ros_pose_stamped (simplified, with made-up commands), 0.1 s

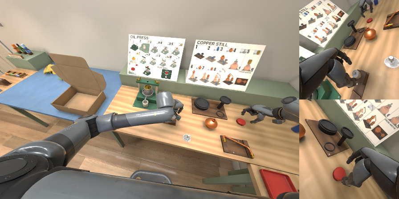R 537 -598 74, 1 -1 -100, 96 30 0, 29, tips 17 15 124, 26 78 125, 6 43 75, -13 40 67. L 485 -109 112, 0 0 -100, -72 69 0, 29, tips 17 -15 123, 26 -76 125, 6 -44 75, -13 -41 66. Base. Camera 127 9 648, 65 8 -76, 12 -99 0
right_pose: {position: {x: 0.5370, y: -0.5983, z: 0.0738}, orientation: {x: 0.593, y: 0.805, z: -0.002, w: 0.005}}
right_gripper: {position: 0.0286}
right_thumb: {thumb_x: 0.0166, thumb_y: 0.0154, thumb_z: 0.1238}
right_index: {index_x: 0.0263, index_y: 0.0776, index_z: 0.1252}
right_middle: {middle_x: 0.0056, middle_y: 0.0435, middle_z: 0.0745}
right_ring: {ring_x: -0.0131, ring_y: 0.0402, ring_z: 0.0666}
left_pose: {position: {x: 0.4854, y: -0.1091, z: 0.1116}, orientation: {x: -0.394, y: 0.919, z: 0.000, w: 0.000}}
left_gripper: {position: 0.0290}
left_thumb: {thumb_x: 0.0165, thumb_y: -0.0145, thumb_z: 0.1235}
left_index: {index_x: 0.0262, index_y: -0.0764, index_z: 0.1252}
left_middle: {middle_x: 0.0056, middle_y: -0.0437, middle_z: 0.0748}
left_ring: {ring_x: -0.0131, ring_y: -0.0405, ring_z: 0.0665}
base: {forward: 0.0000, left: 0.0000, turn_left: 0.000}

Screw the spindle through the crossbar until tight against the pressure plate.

right_pose: {position: {x: 0.5372, y: -0.5981, z: 0.0739}, orientation: {x: 0.593, y: 0.805, z: -0.002, w: 0.005}}
right_gripper: {position: 0.0285}
right_thumb: {thumb_x: 0.0167, thumb_y: 0.0155, thumb_z: 0.1237}
right_index: {index_x: 0.0259, index_y: 0.0781, index_z: 0.1253}
right_middle: {middle_x: 0.0056, middle_y: 0.0435, middle_z: 0.0746}
right_ring: {ring_x: -0.0133, ring_y: 0.0402, ring_z: 0.0667}
left_pose: {position: {x: 0.4864, y: -0.1082, z: 0.0895}, orientation: {x: -0.394, y: 0.919, z: -0.001, w: 0.000}}
left_gripper: {position: 0.0162}
left_thumb: {thumb_x: 0.0166, thumb_y: -0.0225, thumb_z: 0.1235}
left_index: {index_x: 0.0252, index_y: -0.0634, index_z: 0.1252}
left_middle: {middle_x: 0.0056, middle_y: -0.0437, middle_z: 0.0749}
left_ring: {ring_x: -0.0132, ring_y: -0.0406, ring_z: 0.0662}
